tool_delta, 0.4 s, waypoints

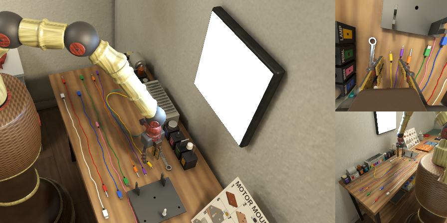R 68 1226 838, 0 100 0, -80 0 -60, 46. Base. Camera 1290, 9 73 67, 99 -12 0

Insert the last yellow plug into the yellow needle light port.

R493500545500500500475 B500500500
